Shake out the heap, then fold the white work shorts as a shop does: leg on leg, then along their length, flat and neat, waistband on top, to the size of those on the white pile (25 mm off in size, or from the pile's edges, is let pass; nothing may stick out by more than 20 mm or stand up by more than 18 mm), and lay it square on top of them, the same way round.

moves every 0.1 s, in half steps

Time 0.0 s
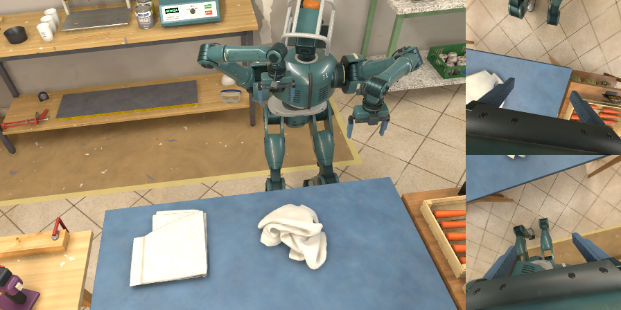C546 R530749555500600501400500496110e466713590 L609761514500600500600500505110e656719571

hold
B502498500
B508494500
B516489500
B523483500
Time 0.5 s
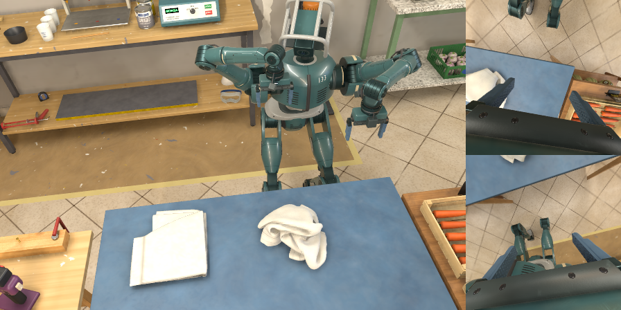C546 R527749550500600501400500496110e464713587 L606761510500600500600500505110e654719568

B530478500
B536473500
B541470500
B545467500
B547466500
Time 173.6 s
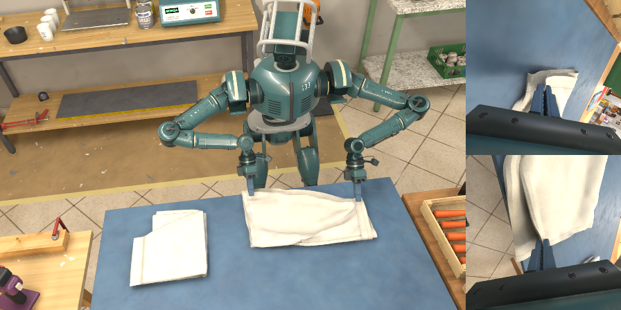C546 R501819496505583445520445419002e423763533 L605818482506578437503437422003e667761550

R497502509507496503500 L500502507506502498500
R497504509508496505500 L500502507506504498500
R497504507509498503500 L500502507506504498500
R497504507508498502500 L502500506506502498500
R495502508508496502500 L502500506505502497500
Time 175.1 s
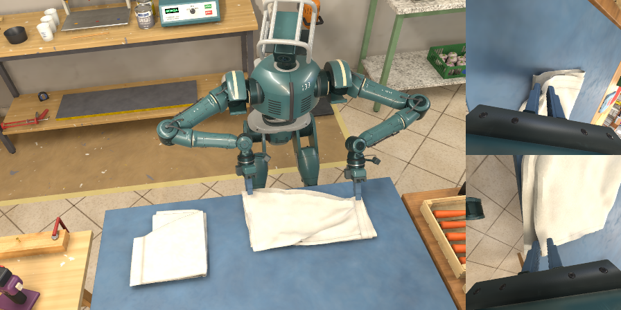C546 R499820500504590456526457414015e423761534 L605819485505583444498444417015e668760550

hold
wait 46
R500500500500500500513 L500500500500500500513
R500498500 L500498500
R500496500503500501522 L500496500500500500517
R500492500506500501500 L499492503
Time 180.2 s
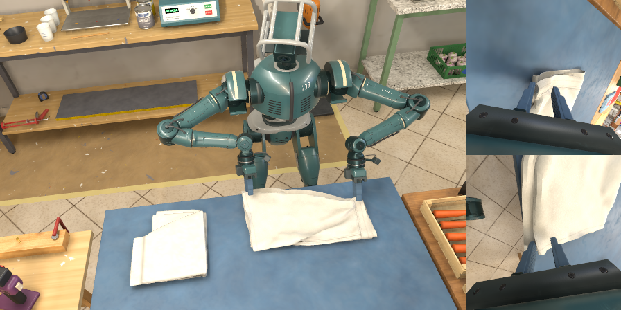C546 R499820500504590457526457414029e423761534 L605819485505583444498445417033e668760550

R501490502507500500500 L500490504
R499490503 L502488506
R499492503504500500500 L502486506503500501503
R499490503507500500500 L501478509507500500500
R500484504510500501503 L503466512512500500500
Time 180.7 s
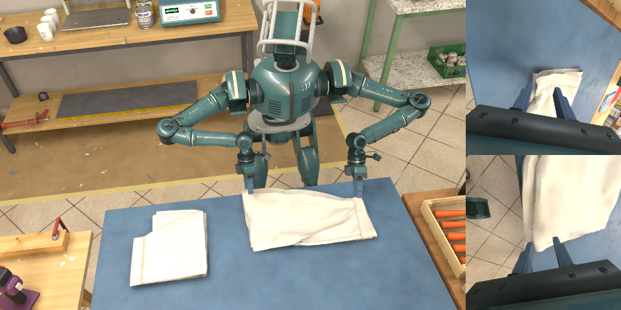C546 R499817501504592462526462411038e423759533 L606815487505584447498447415041e669758551

R499478506513500501500 L506466513513504501500
R500474507515500502500 L508474509510510501503
R502474506515498502500 L509482503506516501500
R500478504515492502500 L510488501500524504500
R501482502511486502500 L509492499498528504500
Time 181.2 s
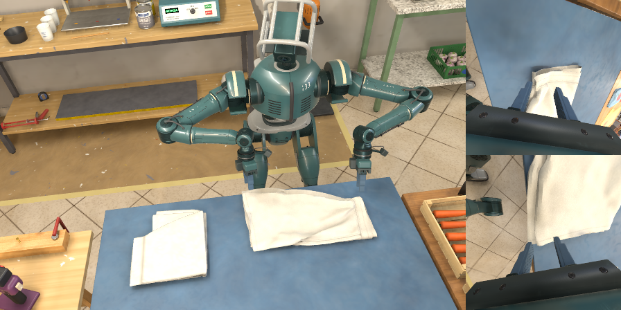C546 R499811502503597475529475408041e424756532 L608808489497588452488453413044e671755557

R504484500507482503500 L512492500498526504503
R506486498504480502500 L512492500496526505500
R508486497504480502497 L512492500496528505500
R512486497505480504497 L512494500498528504500
R516488495505480504500 L512494500498526504500
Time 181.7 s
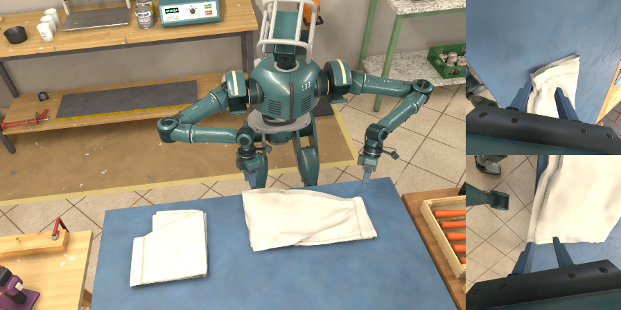C546 R501807502505598480544480413038e425754530 L611806489483586453469450419047e675754566

R516488492504480502500e517488482 L512494500498526504500
R517488494502478503500 L513494499497528502504
R521490491502478503500 L513496499498528504500
R522490490505480504500 L513496499498526504500
R524490489505480504500 L515494497496526505500
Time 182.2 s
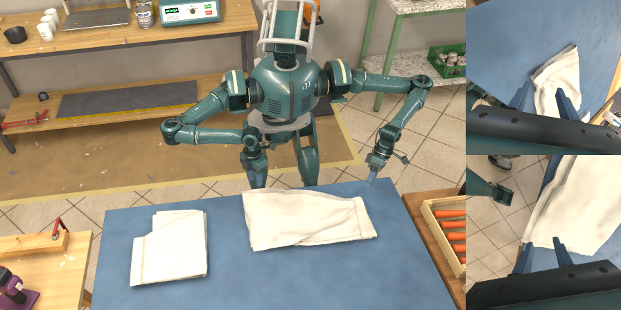C546 R507804499505599485563486424038e430752524 L614805489467584458450446432051e676753572

R527490487504480502497 L516496499496528505500
R529490486504480502500 L518496498497528502500
R531492485504480502496 L517496496497528502504
R532494484504478502500 L517498496498528504500
R536494482505478504500 L517498496498526504504
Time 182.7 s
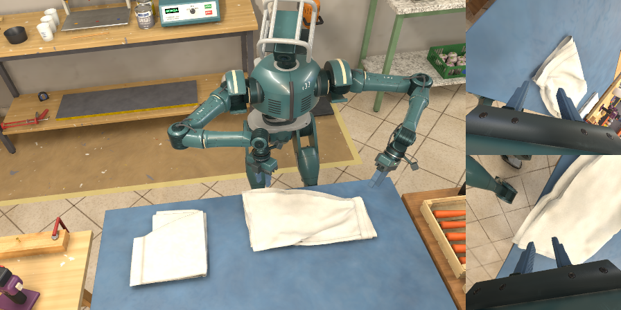C546 R514801496505599490576490436034e438751516 L618804488455582465438443447055e677753574

R538492481505480504500 L517498494498528504500
R539494480504480502500 L519498493498528504500
R541494479504480502500 L519498493497528502500
R543496477504480502497 L521498491497528502500
R544496476504478502500 L522500490498526504500
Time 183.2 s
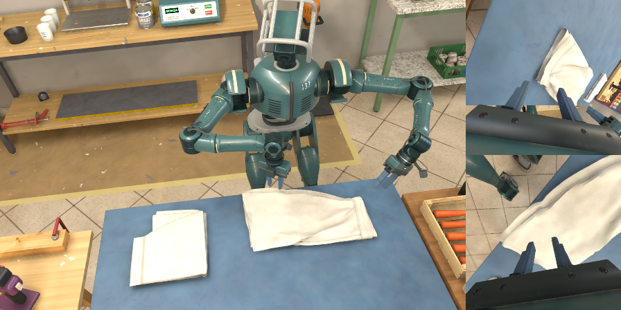C546 R526800490503600496588495453031e450750509 L624803486444580477427440468056e676754570

R548496474502478503500 L522500490498526504503
R548496474502480503500 L522498490498526504500
R544498476504482502500 L521498489497524502503
R538500478504484502500 L520500490497522502500
R533500481501488502500 L516500492499518503500e493498478
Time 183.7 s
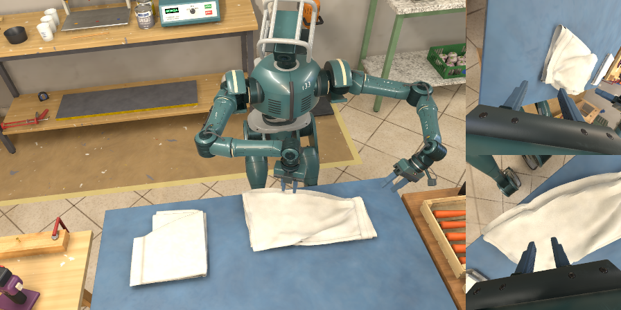C546 R538799483501600500596499471031e465749503 L630803483437577490424436487060e674755563

R525500487500492500500e525494494 L510500494499512503500
R513500491500494500500e517488496 L507498496500508500500
R507498496500496500500e506494498 L503500498
R503500498
hold
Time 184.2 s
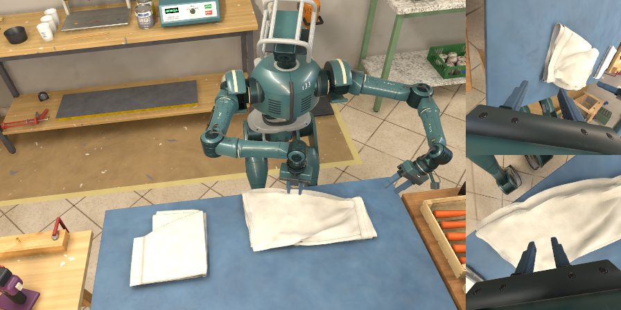C546 R542799481500600500597500476031e469748502 L632802482436577494424436492060e673754560

hold
R501500502
R508502502
R517508504500500500507
R528518506
